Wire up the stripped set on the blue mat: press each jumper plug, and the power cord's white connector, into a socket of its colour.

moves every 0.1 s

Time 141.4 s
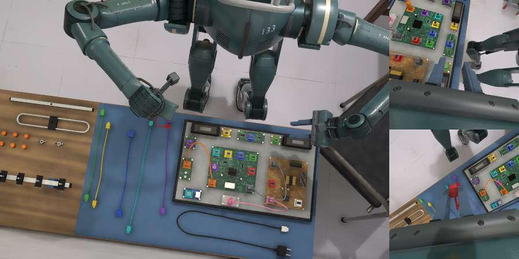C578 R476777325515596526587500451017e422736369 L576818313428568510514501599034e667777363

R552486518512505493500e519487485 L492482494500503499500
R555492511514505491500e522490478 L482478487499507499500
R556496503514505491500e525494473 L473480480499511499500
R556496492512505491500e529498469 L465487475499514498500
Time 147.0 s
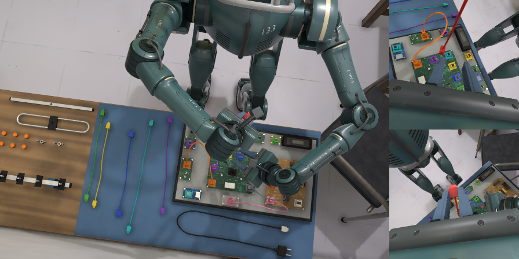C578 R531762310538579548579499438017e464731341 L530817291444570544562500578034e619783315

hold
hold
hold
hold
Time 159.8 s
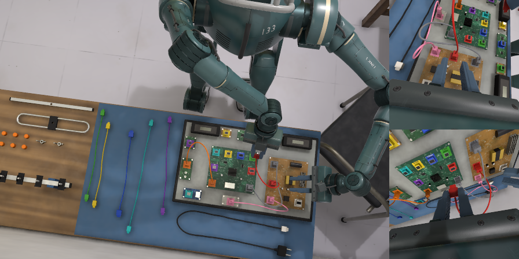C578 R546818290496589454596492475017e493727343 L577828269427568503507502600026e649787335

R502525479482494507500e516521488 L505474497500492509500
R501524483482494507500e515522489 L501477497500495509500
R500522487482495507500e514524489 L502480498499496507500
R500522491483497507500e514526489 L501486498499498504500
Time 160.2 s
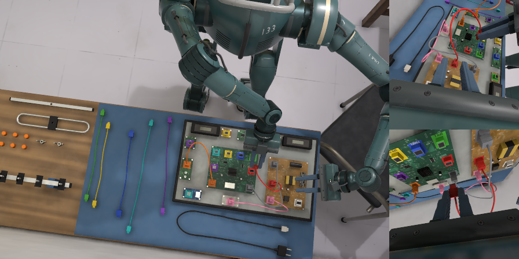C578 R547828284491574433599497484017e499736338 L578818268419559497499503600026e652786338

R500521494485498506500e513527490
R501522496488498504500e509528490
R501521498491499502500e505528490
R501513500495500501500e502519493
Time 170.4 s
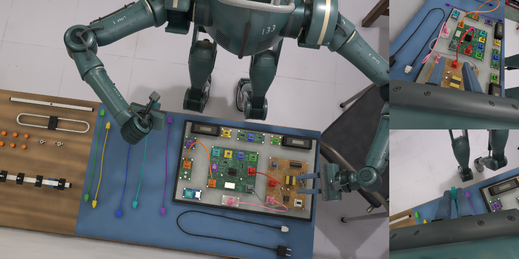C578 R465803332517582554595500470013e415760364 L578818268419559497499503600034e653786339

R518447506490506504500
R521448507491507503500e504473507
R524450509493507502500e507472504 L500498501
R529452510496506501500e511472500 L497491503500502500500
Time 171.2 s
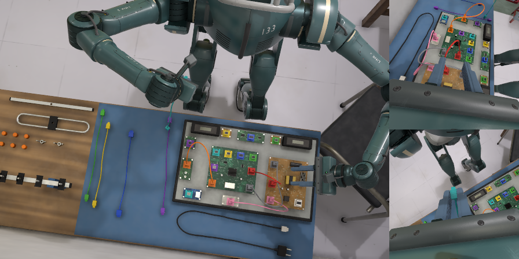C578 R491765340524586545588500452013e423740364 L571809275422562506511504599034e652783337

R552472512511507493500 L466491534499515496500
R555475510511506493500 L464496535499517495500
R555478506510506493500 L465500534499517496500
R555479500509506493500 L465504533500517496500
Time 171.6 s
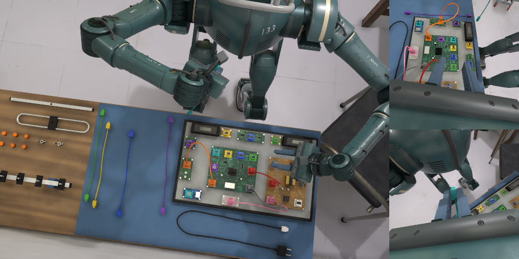C578 R514754344536576554583500444013e434734356 L556808290429567523534504594034e648781332

R553478493507506494500 L465506533500517496500
R546477483505505496500e537487483 L465508533500517497500
R537477476503504498500 L465510532500516498500
R525479475501503499500 L469512528500513498500
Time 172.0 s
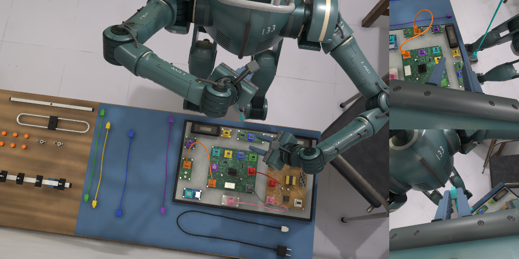C578 R532745336543570557579500439013e449729348 L542811303440570538555502583034e639782325

R516481478500502499500 L473513524501510498500
R509484485 L479513519501507499500
R505487492 L484513514e489503494
R502493498 L492509507500501500500
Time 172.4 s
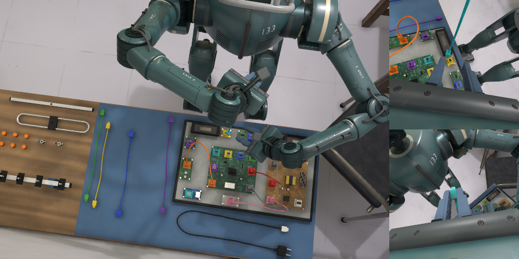C578 R535739331544570556579500438013e458727346 L534816310444570544562500578034e632784321

R500497500
L500500500
hold
hold
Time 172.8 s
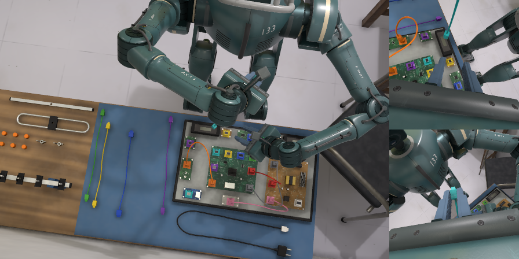C578 R535738331544570556579500438013e459727346 L533817311444570544562501578034e632784321

hold
hold
hold
hold
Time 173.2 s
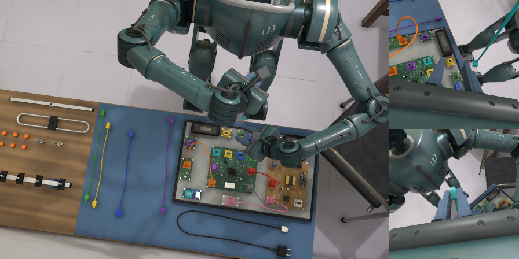C578 R535738331544570556579500438013e459727346 L533817311444570544562501578034e632784321

hold
hold
hold
hold
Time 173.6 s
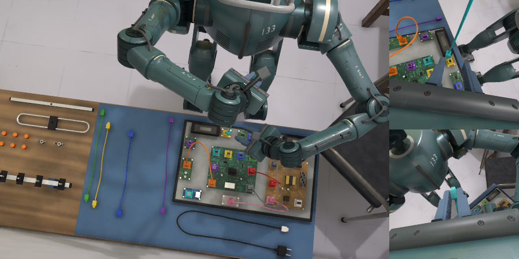C578 R535738331544570556579500438013e459727346 L534817311444570544562501578034e632784321

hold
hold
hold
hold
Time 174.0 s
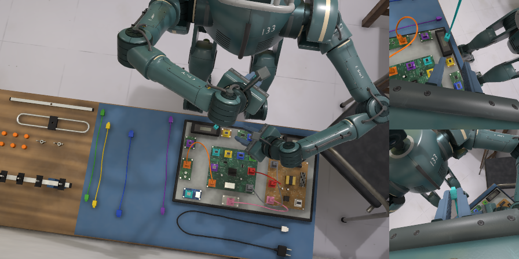C578 R535738331544570556579500438013e459727346 L534817311444570544562501578034e632784321

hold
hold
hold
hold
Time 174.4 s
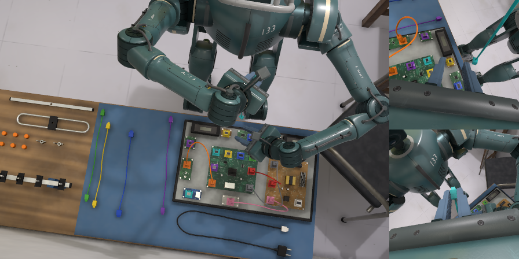C578 R535738331544570556579500438013e459727346 L534817311444570544562501578034e632784321

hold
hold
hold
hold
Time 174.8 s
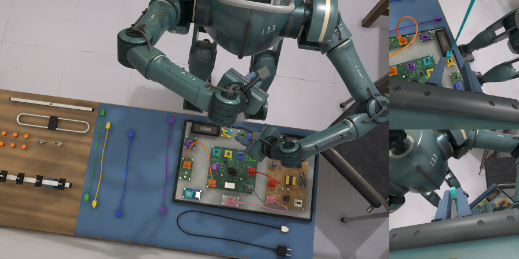C578 R535738331544570556579500438013e459727346 L534817311444570544562501578034e632784321

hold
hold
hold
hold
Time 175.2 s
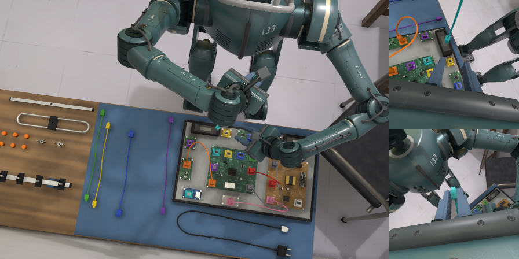C578 R535738331544570556579500438013e459727346 L534817311444570544562501578034e632784321

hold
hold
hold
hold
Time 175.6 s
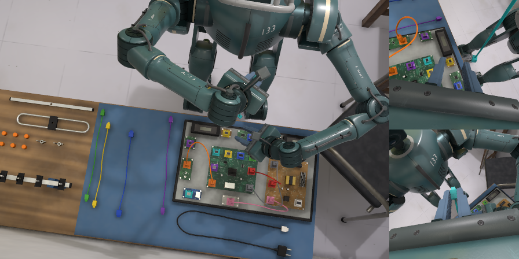C578 R535738331544570556579500438013e459727346 L534817311444570544562501578034e632784321

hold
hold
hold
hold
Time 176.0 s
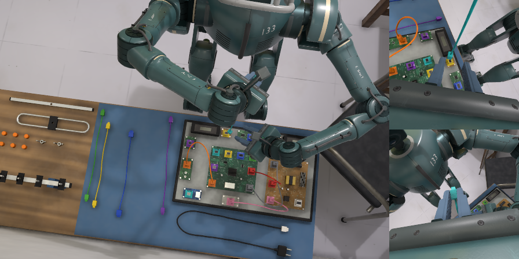C578 R535738331544570556579500438013e459727346 L534817311444570544562501578034e632784321

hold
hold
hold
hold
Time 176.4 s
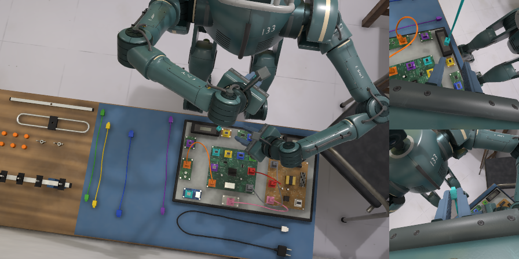C578 R535738331544570556579500438013e459727346 L534817311444570544562501578034e632784321

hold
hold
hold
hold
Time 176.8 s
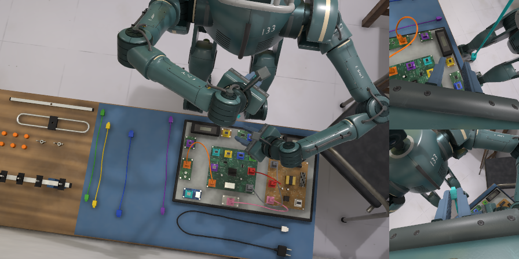C578 R535738331544570556579500438013e459727346 L534817311444570544562501578034e632784321

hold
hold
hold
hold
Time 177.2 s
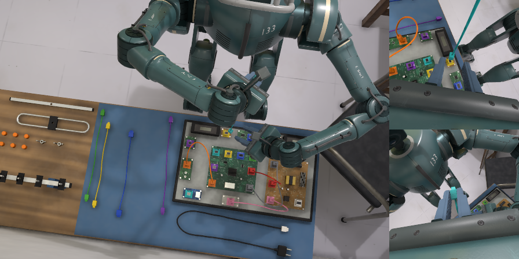C578 R535738331544570556579500438013e459727346 L534817311444570544562501578034e632784321

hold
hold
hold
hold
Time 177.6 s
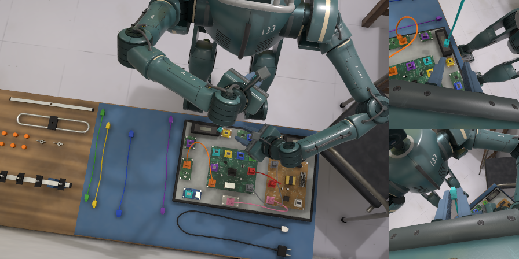C578 R535738331544570556579500438013e459727346 L534817311444570544562501578034e632784321

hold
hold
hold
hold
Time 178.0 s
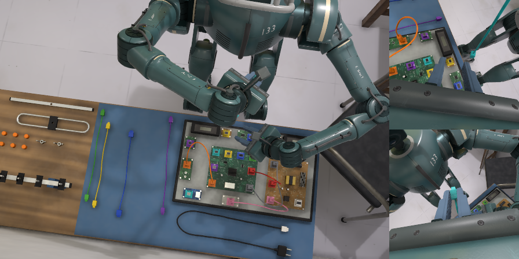C578 R535738331544570556579500438013e459727346 L534817311444570544562501578034e632784321

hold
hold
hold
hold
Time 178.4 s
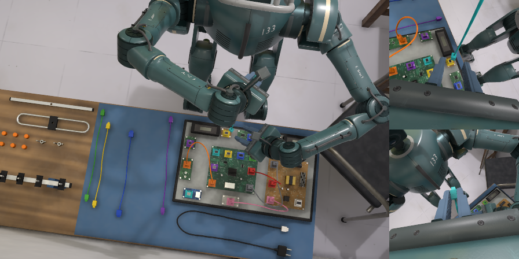C578 R535738331544570556579500438013e459727346 L534817311444570544562501578034e632784321

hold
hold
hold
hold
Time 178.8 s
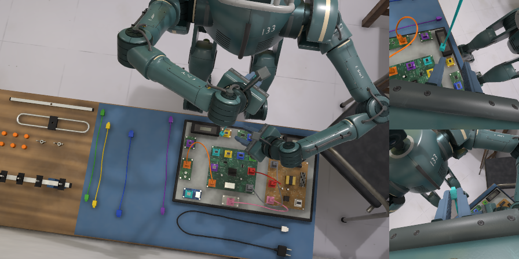C578 R535738331544570556579500438013e459727346 L534817311444570544562501578034e632784321

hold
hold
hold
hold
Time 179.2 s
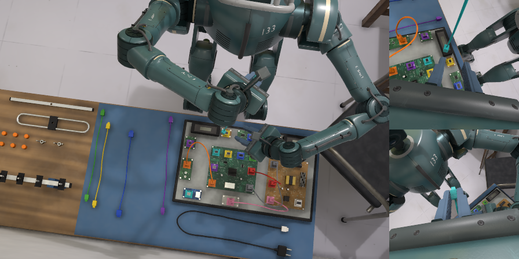C578 R535738331544570556579500438013e459727346 L534817311444570544562501578034e632784321

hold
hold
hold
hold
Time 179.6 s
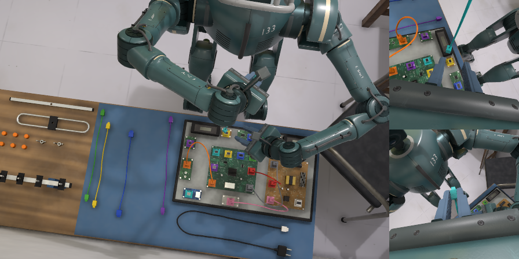C578 R535738331544570556579500438013e459727346 L534817311444570544562501578034e632784321

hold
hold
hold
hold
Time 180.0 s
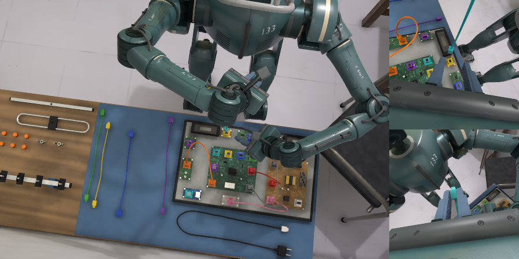C578 R535738331544570556579500438013e459727346 L534817311444570544562501578034e632784321

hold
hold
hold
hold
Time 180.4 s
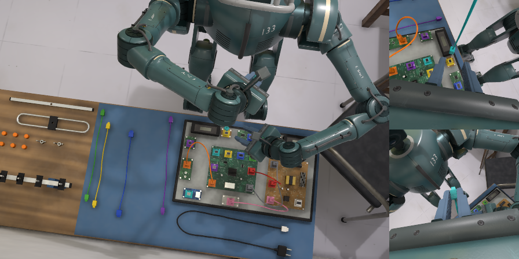C578 R535738331544570556579500438013e459727346 L534817311444570544562501578034e632784321

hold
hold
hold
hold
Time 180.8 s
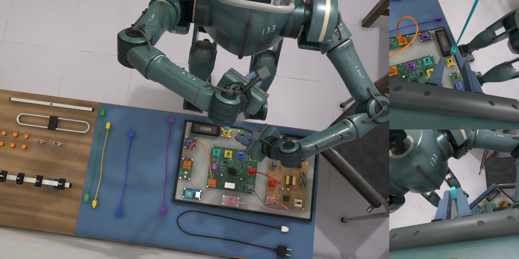C578 R535738331544570556579500438013e459727346 L534817311444570544562501578034e632784321

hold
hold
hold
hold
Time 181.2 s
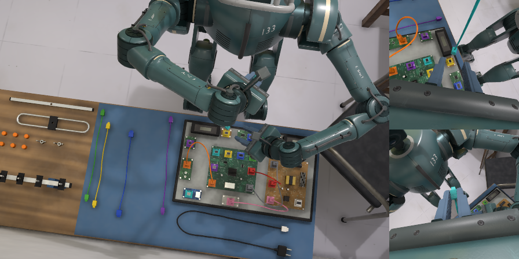C578 R535738331544570556579500438013e459727346 L534817311444570544562501578034e632784321

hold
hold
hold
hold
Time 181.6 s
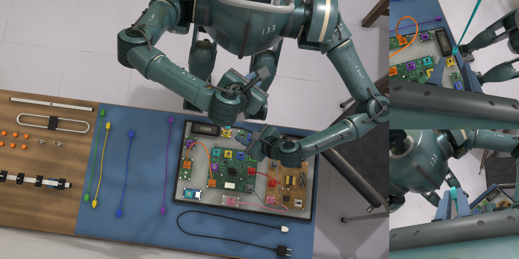C578 R535738331544570556579500438013e459727346 L534817311444570544562501578034e632784321

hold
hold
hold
L495505504499503500500
L489510509499504501500
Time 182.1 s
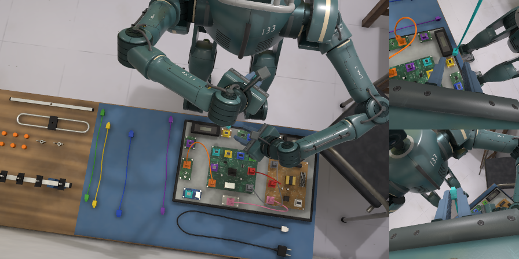C578 R535738331544570556579500438013e459727346 L532818312445571545564501577034e631784320

L486515512499504501500
L486516512
L487516511
L489514510
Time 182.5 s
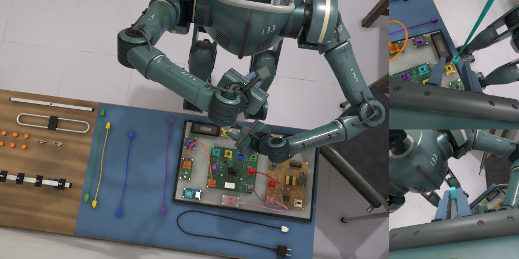C578 R535738331544570556579500438013e459727346 L527824317446571545566502575034e627788319

L491512507
L493509506
L496505503
hold
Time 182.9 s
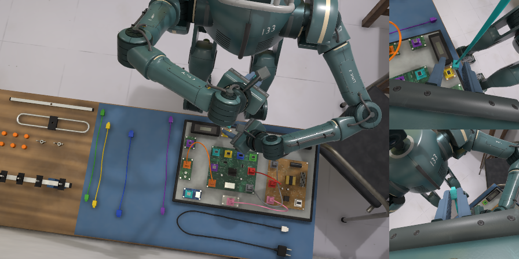C578 R535738331544570556579500438013e459727346 L524828319446571545566502575034e626790319

hold
L500500500500500500466
hold
hold
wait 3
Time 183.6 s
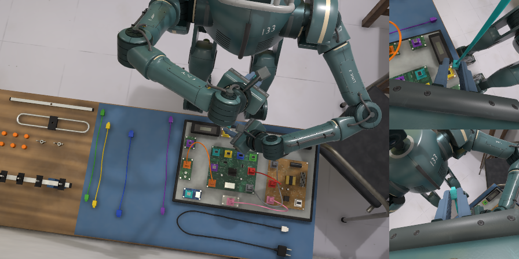C578 R535738331544570556579500438013e459727346 L524828319446571545566502575016e626790319

hold
hold
hold
hold
R493509500497500501500 L496496492
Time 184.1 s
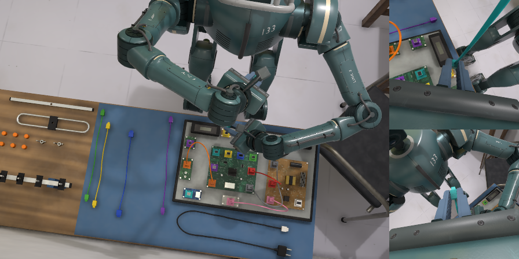C578 R535738331544570556579500438013e459727346 L524828319446571545566502575011e626790319

R485520500494499502500 L491492484499499501500
R476529499490498503500 L485488476499496501500
R472534498487498505500 L483486471500493501500
R471535498484497506500 L481486464501490501500
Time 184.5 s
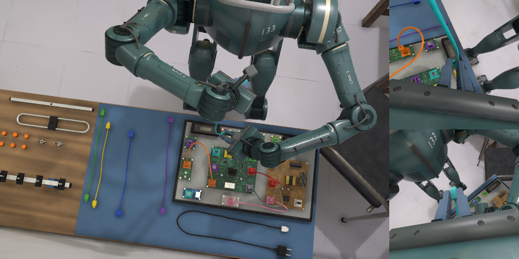C578 R527749330540579547580495440013e449729349 L519823310443570542562503578011e620788316

R471535498483497507500 L480486460502488502500e480493492
R471534497483497508500 L479490458502487503500e480494493
R470534497483496508500 L478494456502486503500e477496493
R469535497483495508500 L477500457502485501500
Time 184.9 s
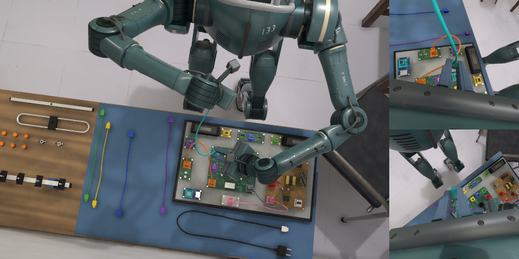C578 R515764329529591528584489446013e438730355 L510819292434567534547502588011e611786313

R468537497483495508500 L476505458501485499500
R466539496484495508500 L475511459500485498500
R466540496484495508500e475511519 L475515461500486498500
R466542495484495508500e475513520 L476519464500487498500
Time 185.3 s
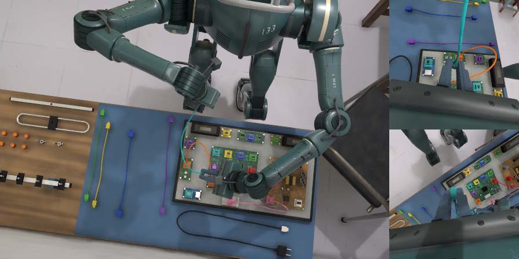C578 R503778328519598510588487454013e428735362 L501822277430568522530500595011e598786311

R468541495484495508500e477515518 L478522467500489499500
R471539496486496507500e480516516 L481523473499492499500
R474535497489497507500 L484524479499494500500
R478528498492498505500 L489523488
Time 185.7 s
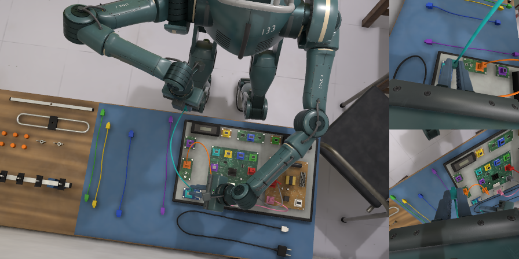C578 R489796327508599488592488464013e419741369 L492832264428569512516499599011e583789312

R483521499494498504500 L495520494
R490512500 L499513497
R497504500 L500505499
hold
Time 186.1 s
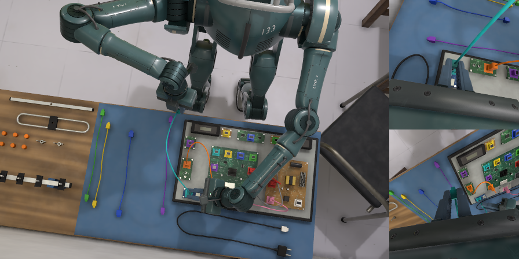C578 R484802326505598483593489466013e416744372 L491837262428568511515500599011e578791314

hold
hold
hold
L499505500
L499509500
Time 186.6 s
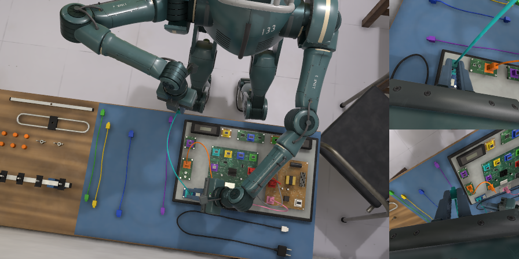C578 R484802326505598483593490466013e416744371 L491838262428569511515500599011e578791314

L499511501
L500510500
L500508500
L500506500
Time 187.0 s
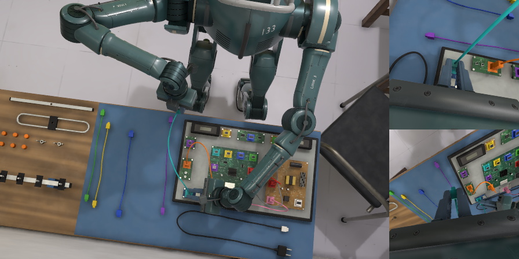C578 R484802326505598483593490466013e416744371 L490842262428569511515500599011e577793314

L500505500
L500506500
L500508500
L500509500
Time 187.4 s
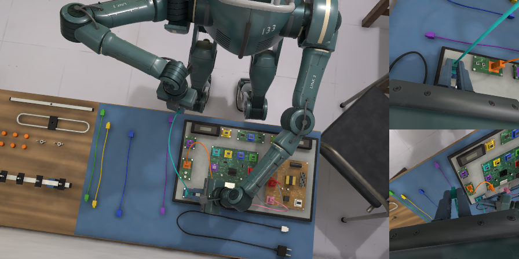C578 R484802327505598483593490466013e416744371 L490843262427568511515500599011e576794315

L501511500
L500513500
L501514500
L501516501
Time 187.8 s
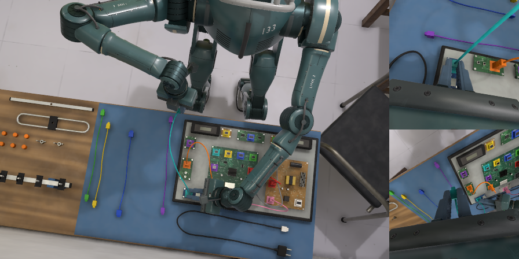C578 R484802327505598483593490466013e416744371 L490844262427567511515500599011e575795315

hold
hold
L500506500500500499500
L500500500500500500500
L500499500
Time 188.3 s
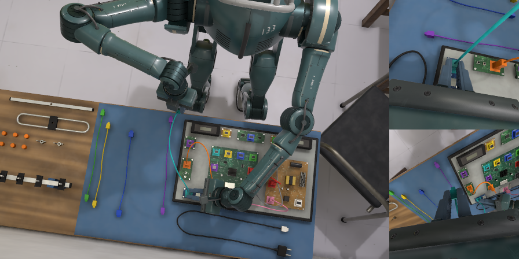C578 R484802327505598483593490466013e416744371 L490844262427567511515500599011e576795315

hold
hold
hold
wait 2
L500499500500500500515
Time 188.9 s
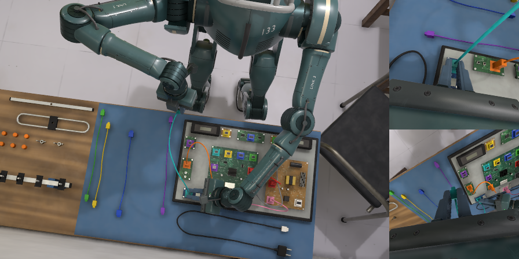C578 R484802326505598483593489466013e416744371 L490844262427567511515500599011e576795315

hold
hold
hold
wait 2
L504496499
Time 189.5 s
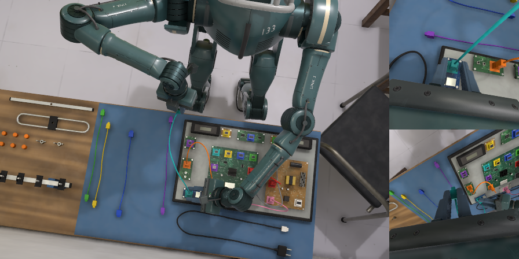C578 R484802326505598483593490466013e416744371 L490844262427567511515500599026e576795315

L512487498
R505502497499500501500 L520477496e528488492
R514506491497500501500 L527470496500500499500
R523511485494498502500 L527466497500500498500
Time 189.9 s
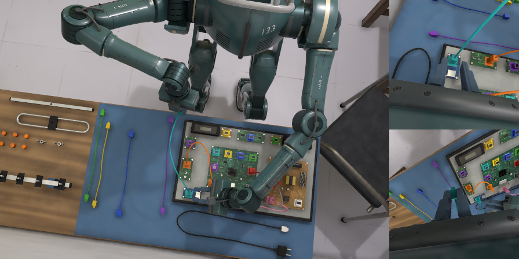C578 R487803325504598481593490466013e418743369 L497836261427568511515500599026e586791312

R531516481490497503500 L522463498
R535521479486496505500 L514464499
R537525479484495506500e541491461 L509468498500501502500
R537527479484494506500e544494461 L506477499
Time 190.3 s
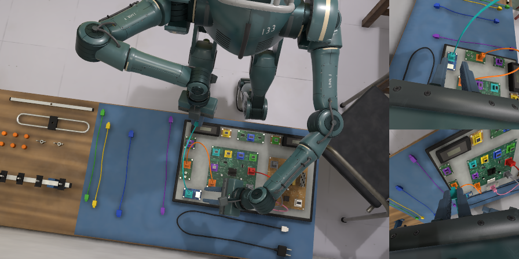C578 R500811317499594465596491473013e431740354 L504821260428568511515501599026e594785311

R535527479483494506500 L503489499501500501500
R531529478483495507500
R526532477483495507500
R519533477485496506500
